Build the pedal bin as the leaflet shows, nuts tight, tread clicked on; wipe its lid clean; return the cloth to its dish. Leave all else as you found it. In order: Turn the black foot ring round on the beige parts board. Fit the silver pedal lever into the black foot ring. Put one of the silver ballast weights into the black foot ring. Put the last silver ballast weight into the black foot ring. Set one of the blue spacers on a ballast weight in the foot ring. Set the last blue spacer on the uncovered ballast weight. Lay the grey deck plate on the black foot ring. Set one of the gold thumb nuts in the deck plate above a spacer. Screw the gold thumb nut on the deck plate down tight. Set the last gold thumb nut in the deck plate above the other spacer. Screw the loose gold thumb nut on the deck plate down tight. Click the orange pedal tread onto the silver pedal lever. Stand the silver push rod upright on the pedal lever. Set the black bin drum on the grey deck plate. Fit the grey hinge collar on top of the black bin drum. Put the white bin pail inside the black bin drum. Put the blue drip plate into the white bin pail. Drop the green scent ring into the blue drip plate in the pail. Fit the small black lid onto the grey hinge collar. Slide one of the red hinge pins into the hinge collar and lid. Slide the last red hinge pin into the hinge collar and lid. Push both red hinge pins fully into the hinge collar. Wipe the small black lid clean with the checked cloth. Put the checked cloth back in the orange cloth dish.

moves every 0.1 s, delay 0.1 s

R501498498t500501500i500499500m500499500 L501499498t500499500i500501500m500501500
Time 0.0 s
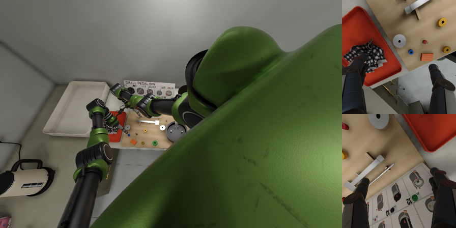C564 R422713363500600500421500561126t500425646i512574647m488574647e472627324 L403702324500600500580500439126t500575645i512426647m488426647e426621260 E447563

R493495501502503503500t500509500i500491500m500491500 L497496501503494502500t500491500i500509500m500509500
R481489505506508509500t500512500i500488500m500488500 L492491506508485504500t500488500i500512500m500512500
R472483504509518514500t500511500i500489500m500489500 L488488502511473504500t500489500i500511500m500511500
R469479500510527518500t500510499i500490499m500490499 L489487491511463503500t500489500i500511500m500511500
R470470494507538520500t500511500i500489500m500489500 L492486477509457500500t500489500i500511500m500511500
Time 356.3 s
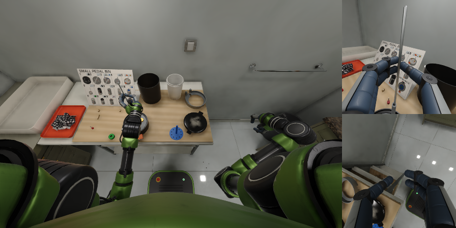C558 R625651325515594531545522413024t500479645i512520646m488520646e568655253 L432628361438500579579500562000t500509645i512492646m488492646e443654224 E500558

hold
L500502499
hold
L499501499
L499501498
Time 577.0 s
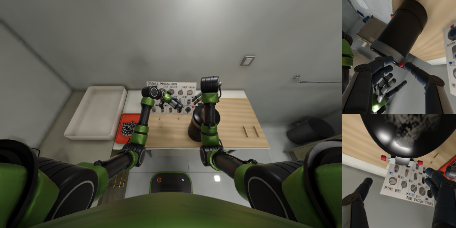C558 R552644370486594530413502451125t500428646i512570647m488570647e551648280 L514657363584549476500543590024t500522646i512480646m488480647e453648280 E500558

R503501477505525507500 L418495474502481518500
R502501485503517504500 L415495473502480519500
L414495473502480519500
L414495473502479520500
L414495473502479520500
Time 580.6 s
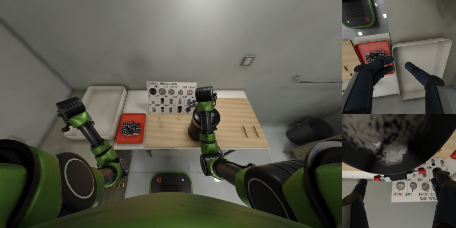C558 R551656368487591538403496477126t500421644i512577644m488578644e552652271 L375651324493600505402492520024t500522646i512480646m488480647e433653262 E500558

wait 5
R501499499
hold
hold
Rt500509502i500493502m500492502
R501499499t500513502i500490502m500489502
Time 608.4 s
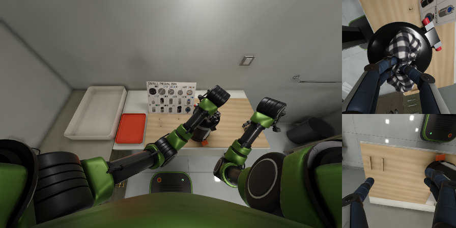C558 R625651324507600505402508480110t500436646i512562647m488563647e567653263 L557648345500600500542500591000t500506645i512493647m488493647e491634281 E500558

L499507499
L499507499
L499507499
L499507499
L499508499
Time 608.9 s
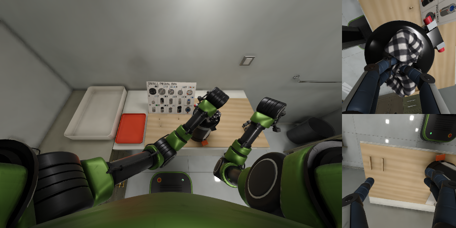C558 R625651324507600505402508480110t500436646i512562647m488563647e567653263 L557651345500600500542500591000t500506645i512493647m488493647e490635280 E500558

L499508499
L499499499
hold
hold
hold
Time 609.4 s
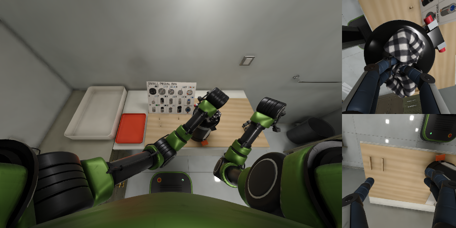C558 R625651324507600506402508480110t500436646i512562647m488563647e568653263 L557651346500600500542500591000t500506645i512493647m488493647e490635281 E500558

hold
hold
L497500498
L494500498
L491501497
L490501491
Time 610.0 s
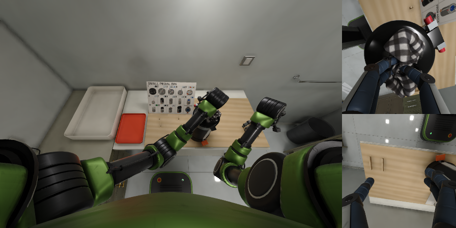C558 R625651324507600506402508480110t500436646i512562647m488563647e567653263 L557651345500600500542500591000t500506645i512493647m488493647e490635280 E500558

L492501484
L502501478
L514501476
L526501483
L533500494
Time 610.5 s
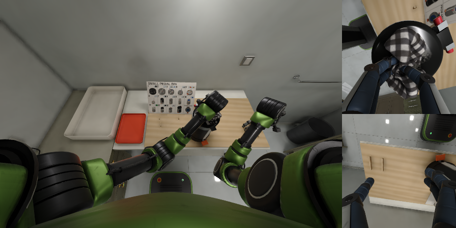C558 R625651324507600505402508480110t500436646i512562647m488563647e568653263 L556652340501600500542499591000t500506645i512493647m488493647e489638277 E500558

L533500508
L528500520
L516501529
L504500534
L491500535
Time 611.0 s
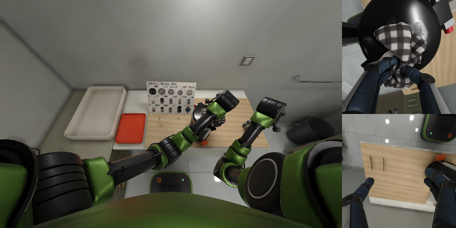C558 R625651324507600505402508480110t500436646i512562647m488563647e567653263 L568652343500600500542500591000t500506645i512493647m488493647e496631281 E500558

L482500533
L473501527
L466501520
L462501509
L460501499
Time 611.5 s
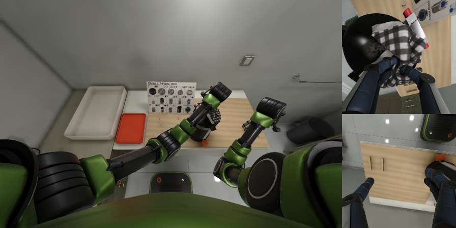C558 R624651324507600505402508480110t500436646i512562647m488563647e567653263 L562652355500600500542500591000t500506645i512493647m488493647e494629286 E500558

L461501488
L465501478
L472501470
L480501463
L491501460
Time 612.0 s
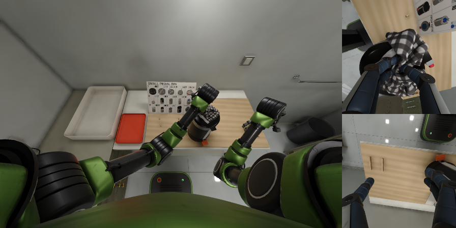C558 R625651324507600505402508480110t500436646i512562647m488563647e568653263 L548652352501600501542499591000t500506645i512493647m488493647e485637282 E500558

L501502459
L512502462
L521502466
L529501473
L534502482
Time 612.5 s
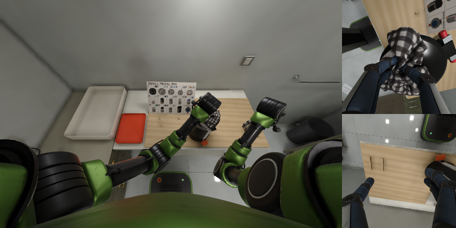C558 R625651324507600505402508480110t500436646i512562647m488563647e568653263 L549653338501600501542499591000t500506645i512493647m488493647e484641275 E500558

L537502493
L538501503
L534501514
L529501523
L520501530
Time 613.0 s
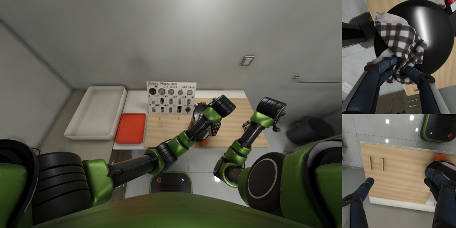C558 R625651324507600506402508480110t500436646i512562647m488563647e568653263 L563653337500600500542500591000t500506645i512493647m488493647e492636276 E500558

L511501535
L498501535
L486501534
L475501527
L467501519
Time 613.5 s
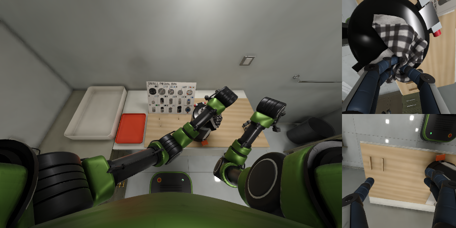C558 R624651324507600506402508480110t500436646i512562647m488563647e567653263 L567652349500600500542500591000t500506645i512493647m488493647e496629284 E500558

L463501507
L462501495
L467502482
L475502472
L487502468
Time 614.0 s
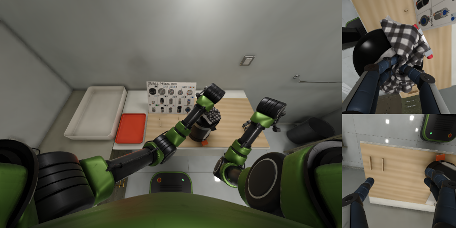C558 R625651324507600505402508480110t500436646i512562647m488563647e567653263 L555652352501600501542499591000t500506645i512493647m488493647e489634283 E500558

L499502470
L506502477
L509502484
L507502490
L504502494
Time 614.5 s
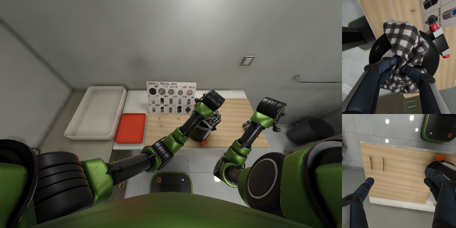C558 R625651324507600505402508480110t500436646i512562647m488563647e568653263 L554653343501600501542499591000t500506645i512493647m488493647e487638278 E500558

hold
hold
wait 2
L499495498
L499489497
L499478497
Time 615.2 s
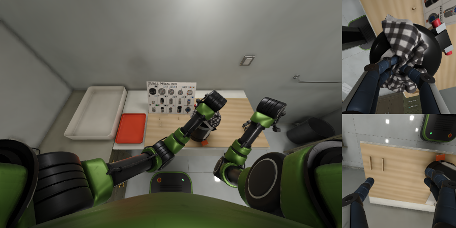C558 R625651324507600505402508480110t500436646i512562647m488563647e568653263 L555652342500600500542499591000t500506645i512493647m488493647e488638278 E500558

L499467498
L499457498
L499450499
L499449499
L500451499
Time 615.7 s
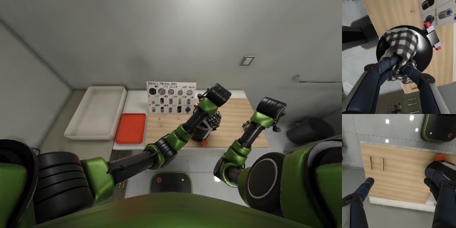C558 R625651324507600505402508480110t500436646i512562647m488563647e567653263 L555640342500600500542500591000t500506645i512493647m488493647e492634281 E500558

L501459501
L503468503
L505479506
L506488507
L505494505
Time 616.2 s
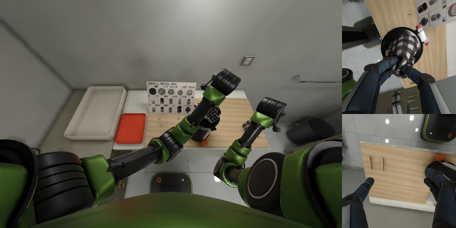C558 R625651324507600505402508480110t500436646i512562647m488563647e567653263 L556625343500600500542500591000t500506645i512493647m488493647e498627286 E500558

hold
hold
L499499499
hold
hold
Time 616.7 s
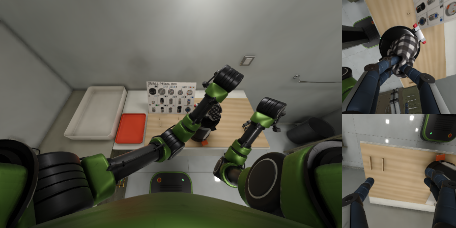C558 R625651324507600505402508480110t500436646i512562647m488563647e567653263 L557624345500600500542500591000t500506645i512493647m488493647e499625287 E500558

hold
hold
hold
hold
hold
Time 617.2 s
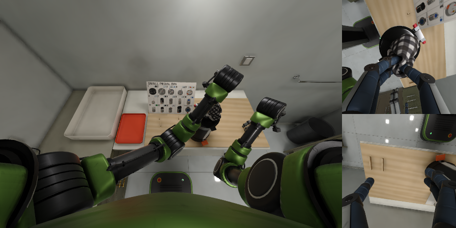C558 R625651324507600505402508480110t500436646i512562647m488563647e567653263 L557624345500600500542500591000t500506645i512493647m488493647e499625287 E500558

hold
hold
hold
hold
hold
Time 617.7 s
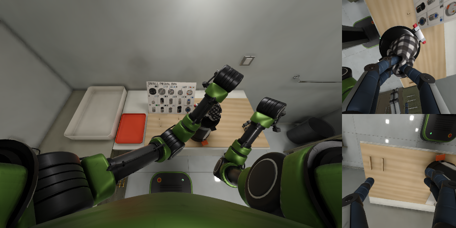C558 R625651324507600505402508480110t500436646i512562647m488563647e567653263 L557624345500600500542500591000t500506645i512493647m488493647e499625287 E500558

hold
L493497503500499500500
L487495508500497500500
L476492515500495500500
L467490521500493500500
L456487528501490500500
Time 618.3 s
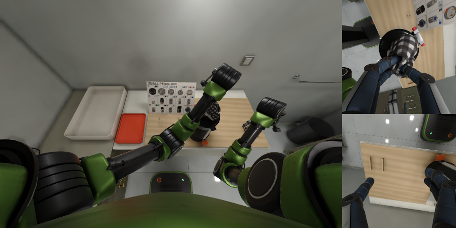C558 R624651324507600505402508480110t500436646i512562647m488563647e567653263 L554623347500600500540500592000t500506645i512493647m488493647e498625289 E500558

L446487535501488500500
L435490539501486501500
L426496541500484501500
L420507538500483501500
L418517535500483500500
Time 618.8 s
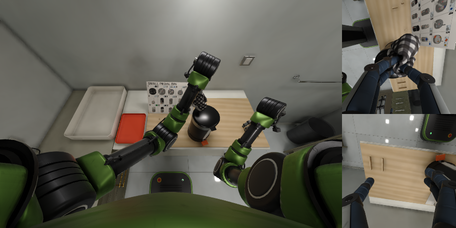C558 R625651324507600505402508480110t500436646i512562647m488563647e567653263 L534619360500600501524499597000t500506645i512493647m488493647e490625296 E500558

L417526529500484500500
L416531524500484500500
L415535518500483501500
L415536513501483501500
L415537508501483501500
